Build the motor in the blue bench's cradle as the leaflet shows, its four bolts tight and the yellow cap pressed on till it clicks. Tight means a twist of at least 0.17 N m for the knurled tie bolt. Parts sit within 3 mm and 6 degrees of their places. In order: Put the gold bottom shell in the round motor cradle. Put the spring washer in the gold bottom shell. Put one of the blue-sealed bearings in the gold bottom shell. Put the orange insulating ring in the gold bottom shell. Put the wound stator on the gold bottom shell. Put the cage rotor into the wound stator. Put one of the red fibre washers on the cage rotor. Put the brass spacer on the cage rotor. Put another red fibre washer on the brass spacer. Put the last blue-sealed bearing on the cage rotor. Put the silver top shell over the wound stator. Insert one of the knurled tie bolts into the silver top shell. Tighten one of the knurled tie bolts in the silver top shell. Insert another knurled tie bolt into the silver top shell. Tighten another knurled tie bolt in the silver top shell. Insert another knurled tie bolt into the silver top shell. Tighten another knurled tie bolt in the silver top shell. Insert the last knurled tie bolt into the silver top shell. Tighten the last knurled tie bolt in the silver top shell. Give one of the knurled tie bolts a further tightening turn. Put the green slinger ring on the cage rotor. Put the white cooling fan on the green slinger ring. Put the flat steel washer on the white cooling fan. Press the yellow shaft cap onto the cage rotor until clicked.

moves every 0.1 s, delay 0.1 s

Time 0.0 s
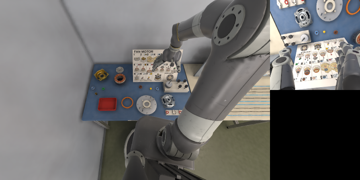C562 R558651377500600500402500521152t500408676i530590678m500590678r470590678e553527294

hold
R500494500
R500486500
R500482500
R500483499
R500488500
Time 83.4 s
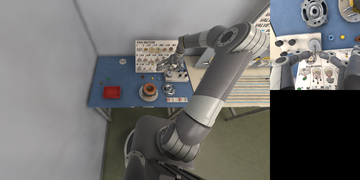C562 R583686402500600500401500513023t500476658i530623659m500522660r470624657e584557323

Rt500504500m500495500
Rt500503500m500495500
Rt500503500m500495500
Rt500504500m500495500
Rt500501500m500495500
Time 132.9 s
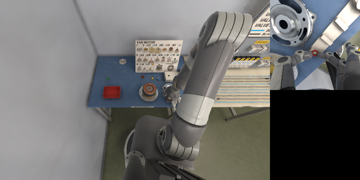C562 R574714342500600500559500419013t500480658i530604672m500517660r470604672e564549324

hold
hold
R500491500i500497501r500498501
R499478501
R496465501
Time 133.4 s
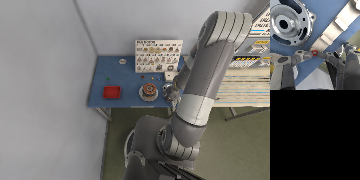C562 R574713342500600500559500419013t500480658i530599675m500517660r470596676e563548322

R492457502i500497501
R489454505
R485454506
R479456509
R474459511e482481465
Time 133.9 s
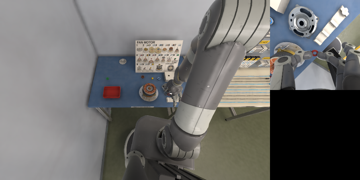C562 R570690344500600500559500419013t500480658i530595676m500517660r470595676e550532305

R468464513
R464469515
R459476517
R456483518
R456490517
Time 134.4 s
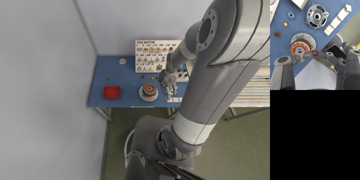C562 R552672351500600500559500419013t500480658i530595676m500517660r470595676e542525290

R460495516500499501500
R469500513
R479502509
R490502504
hold
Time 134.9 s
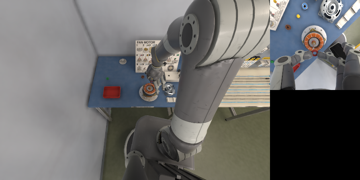C562 R534669358500600500560500420013t500480658i530595676m500517660r470595676e535527292

hold
hold
hold
hold
hold
R501509500
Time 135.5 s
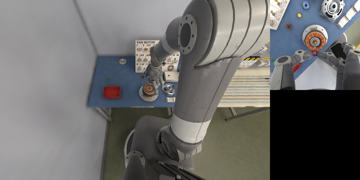C562 R532670359500600500560500420013t500480658i530595676m500517660r470595676e535527293

R502518501
R502518501499500500500
R501512501
R500507500
R500505499
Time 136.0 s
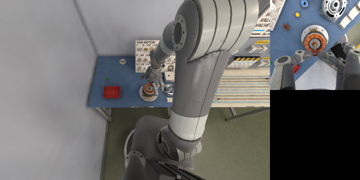C562 R533676359500600499560499420013t500480658i530595676m500517660r470595676e534530298

R500503500
hold
hold
hold
R500508500
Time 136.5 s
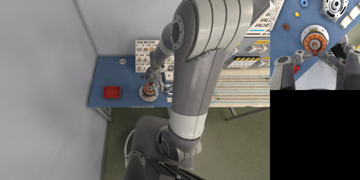C562 R533678359499600499560500420013t500480658i530595676m500517660r470595676e533530300

R500516500
R500520500
R500518500
R500513499
R500509500
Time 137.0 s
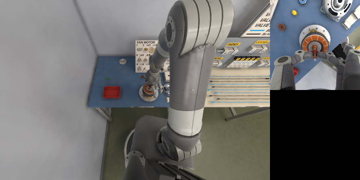C562 R533686359500600499560499420013t500480658i530595676m500517660r470595676e532534305

R500508500
R500509500
R501508500
R500506500
hold
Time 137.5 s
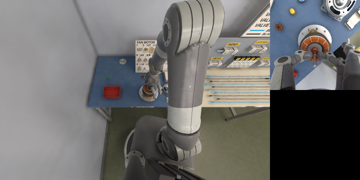C562 R533691359500600499560499420013t500480658i530595676m500517660r470595676e532536309

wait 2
Rt500502499m500496498
Rt500499500m500499500
Rt500498500m500502500
Rt500497500m500503500
Rt500496500i500502499m500505500r500502499
Rt500495500i500515492m500506500r500516492
